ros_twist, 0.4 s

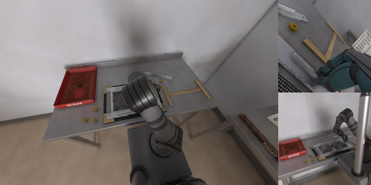R 405 -65 38, -2 -9 -100, -7 -99 10, 0, tips 13 34 104, 20 43 106, 5 44 105. Base. Head -12 54. Camera 11 144 629, 57 -12 -81, -20 -98 0

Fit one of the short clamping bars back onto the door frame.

twist: {linear: {x: 0.001, y: -0.003, z: -0.006}, angular: {x: -0.02, y: 0.02, z: 0.00}}
gripper: {position: 0.000}
thumb: {thumb_x: 0.000, thumb_y: 0.000, thumb_z: 0.000}
index: {index_x: 0.000, index_y: 0.000, index_z: 0.000}
middle: {middle_x: 0.000, middle_y: 0.000, middle_z: 0.000}
cmd_vel: {linear: {x: 0.000, y: 0.000}, angular: {z: 0.000}}
head: {pan: 0.00, tilt: 0.00}
